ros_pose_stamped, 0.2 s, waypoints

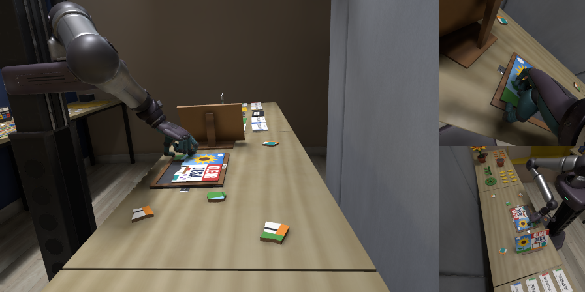R 321 75 11, 0 4 -100, 100 -2 0, 28, tips 16 17 107, 16 76 108, 6 43 74, -10 40 65, -21 39 59. Base. Camera 580 -870 319, -13 95 -27, 99 11 -7
pose: {position: {x: 0.3212, y: 0.0751, z: 0.0112}, orientation: {x: -0.716, y: -0.698, z: -0.014, w: 0.013}}
gripper: {position: 0.0277}
thumb: {thumb_x: 0.0160, thumb_y: 0.0171, thumb_z: 0.1067}
index: {index_x: 0.0164, index_y: 0.0763, index_z: 0.1079}
middle: {middle_x: 0.0062, middle_y: 0.0434, middle_z: 0.0735}
ring: {ring_x: -0.0099, ring_y: 0.0404, ring_z: 0.0649}
little: {little_x: -0.0213, little_y: 0.0391, little_z: 0.0588}
base: {forward: 0.0000, left: 0.0000, turn_left: 0.000}

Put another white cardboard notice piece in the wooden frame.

pose: {position: {x: 0.3226, y: 0.0732, z: 0.0178}, orientation: {x: -0.716, y: -0.698, z: -0.014, w: 0.013}}
gripper: {position: 0.0284}
thumb: {thumb_x: 0.0154, thumb_y: 0.0170, thumb_z: 0.1067}
index: {index_x: 0.0164, index_y: 0.0764, index_z: 0.1078}
middle: {middle_x: 0.0062, middle_y: 0.0435, middle_z: 0.0734}
ring: {ring_x: -0.0099, ring_y: 0.0404, ring_z: 0.0656}
little: {little_x: -0.0211, little_y: 0.0392, little_z: 0.0587}
base: {forward: 0.0002, left: -0.0003, turn_left: 0.001}
